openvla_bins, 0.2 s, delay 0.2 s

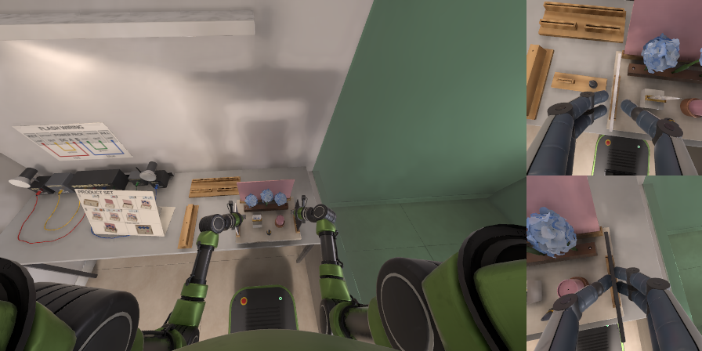R 198 194 953, 7 12 99, 100 -3 -7, 0, tips 0 -9 145, 12 6 146, -12 7 145. L -146 212 898, -9 13 99, 99 -5 10, 17, tips 0 18 145, 12 -16 146, -12 -17 147. Base. Camera 1830, 0 -60 -80

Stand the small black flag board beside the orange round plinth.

128 128 128 128 128 128 0 128 128 128 128 128 128 128 128 128 128 128 128 128 128 128 35 128 128 128 128 128 128 128 128 128 128 128 128
